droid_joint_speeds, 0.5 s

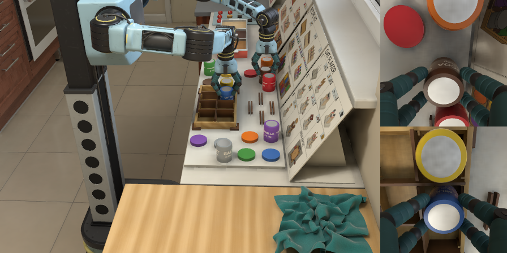R joints 85 9 -105 90 85 -74 82, 418 33 835, 1 0 -100, 100 0 0, 33, tips 19 -24 130, 19 25 131, -19 26 131, -19 -26 131. L joints 82 33 -99 68 -91 75 35, 570 218 829, 0 -1 -100, 100 0 0, 38, tips 19 27 131, 19 -27 131, -19 -28 131, -19 28 131. Torso joints 682. Base. Camera 480 -1524 1673, -11 84 -54, 99 10 -5

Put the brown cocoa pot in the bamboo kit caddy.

[0.15, 0.10, 0.08, 0.11, 0.13, -0.10, -0.03, 0.57, -0.002, -0.016, 0.000, 0.000, 0.014, 0.000, 0.000, 0.012, 0.000, 0.000, -0.013, 0.000, 0.15, 0.07, 0.05, 0.13, 0.05, 0.17, 0.05, 0.84, 0.000, -0.027, -0.008, 0.000, 0.043, -0.013, 0.000, 0.041, -0.014, 0.000, -0.041, -0.014, 0.001, 0.000, 0.000, 0.000]
